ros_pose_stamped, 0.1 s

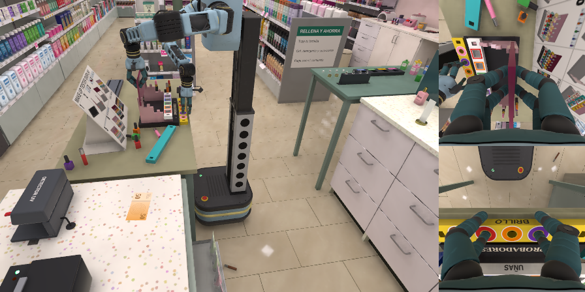R 231 45 925, 8 0 -100, 0 100 0, 74, tips 19 -46 132, 19 44 132, -19 47 131, -19 -47 131. L 454 150 1122, 0 -8 -100, 100 0 0, 1, tips 19 8 130, 19 -8 131, -19 -9 130, -19 8 130. Base. Camera 286 1383 1610, -15 -80 -58, -99 17 3
right_pose: {position: {x: 0.2315, y: 0.0452, z: 0.9246}, orientation: {x: -0.002, y: 0.999, z: -0.001, w: 0.042}}
right_gripper: {position: 0.0744}
right_thumb: {thumb_x: 0.0190, thumb_y: -0.0463, thumb_z: 0.1315}
right_index: {index_x: 0.0186, index_y: 0.0443, index_z: 0.1317}
right_middle: {middle_x: -0.0186, middle_y: 0.0471, middle_z: 0.1313}
right_ring: {ring_x: -0.0186, ring_y: -0.0472, ring_z: 0.1313}
left_pose: {position: {x: 0.4541, y: 0.1505, z: 1.1225}, orientation: {x: 0.706, y: 0.707, z: -0.028, w: 0.028}}
left_gripper: {position: 0.0007}
left_thumb: {thumb_x: 0.0187, thumb_y: 0.0085, thumb_z: 0.1301}
left_index: {index_x: 0.0186, index_y: -0.0085, index_z: 0.1306}
left_middle: {middle_x: -0.0186, middle_y: -0.0087, middle_z: 0.1304}
left_ring: {ring_x: -0.0186, ring_y: 0.0084, ring_z: 0.1303}
base: {forward: 0.0000, left: 0.0000, turn_left: 0.000}

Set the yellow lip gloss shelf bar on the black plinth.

right_pose: {position: {x: 0.2314, y: 0.0447, z: 0.9253}, orientation: {x: -0.002, y: 0.999, z: -0.001, w: 0.042}}
right_gripper: {position: 0.0779}
right_thumb: {thumb_x: 0.0189, thumb_y: -0.0472, thumb_z: 0.1314}
right_index: {index_x: 0.0186, index_y: 0.0472, index_z: 0.1315}
right_middle: {middle_x: -0.0186, middle_y: 0.0475, middle_z: 0.1313}
right_ring: {ring_x: -0.0186, ring_y: -0.0474, ring_z: 0.1313}
left_pose: {position: {x: 0.4538, y: 0.1495, z: 1.1229}, orientation: {x: 0.707, y: 0.706, z: -0.031, w: 0.031}}
left_gripper: {position: 0.0000}
left_thumb: {thumb_x: 0.0187, thumb_y: -0.0177, thumb_z: 0.1149}
left_index: {index_x: 0.0186, index_y: 0.0335, index_z: 0.0926}
left_middle: {middle_x: -0.0186, middle_y: 0.0322, middle_z: 0.0944}
left_ring: {ring_x: -0.0186, ring_y: -0.0327, ring_z: 0.0932}
base: {forward: 0.0000, left: 0.0001, turn_left: 0.000}
